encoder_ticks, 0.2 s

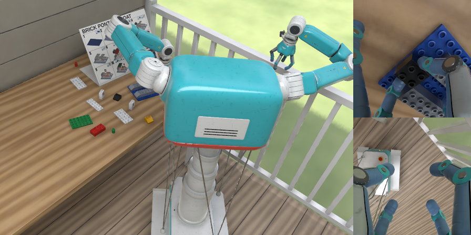R joints 56 85 -22 133 -75 104 14, 332 -328 273, 13 1 -99, -64 -77 -9, 62, tips 0 -38 123, 38 0 123, 0 37 123, -38 0 123. L joints 89 52 -104 103 -91 59 -82, 447 212 26, 1 0 -100, -87 -50 -1, 25, tips 0 18 122, 76 0 122, 0 -20 123, -76 0 121. Torso joints 392. Base. Camera -1004 267 1134, 73 -8 -68, -1 -99 10
2683,3010,1795,3562,1199,3234,2208,62,0,-38,123,38,0,123,0,37,123,-38,0,123,3056,2641,864,3221,1012,2715,1117,25,0,18,122,76,0,122,0,-20,123,-76,0,121,392,0,0,2048

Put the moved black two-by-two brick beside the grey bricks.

2686,3007,1792,3559,1197,3236,2208,61,0,-38,123,38,0,123,0,37,123,-38,0,123,3042,2631,860,3208,1003,2707,1114,10,0,-8,105,76,0,122,0,18,95,-75,0,122,392,0,0,2048
